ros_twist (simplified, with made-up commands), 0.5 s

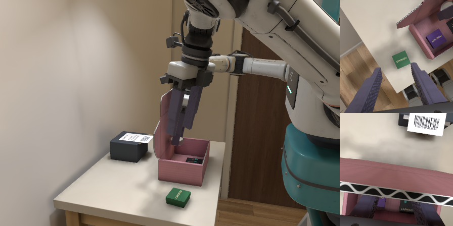R 468 -127 929, 17 2 -99, 9 -100 -1, 51. L 397 84 1047, 20 -7 -98, -34 -94 0, 58. Base. Camera 218 683 1258, 31 -91 -27, -94 -33 2

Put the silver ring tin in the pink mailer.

right_twist: {linear: {x: 0.001, y: -0.001, z: -0.119}, angular: {x: -0.01, y: -0.02, z: 0.00}}
right_gripper: {position: 0.047}
left_twist: {linear: {x: 0.000, y: 0.000, z: 0.000}, angular: {x: 0.00, y: 0.00, z: 0.00}}
left_gripper: {position: 0.058}
cmd_vel: {linear: {x: 0.000, y: 0.000}, angular: {z: 0.000}}
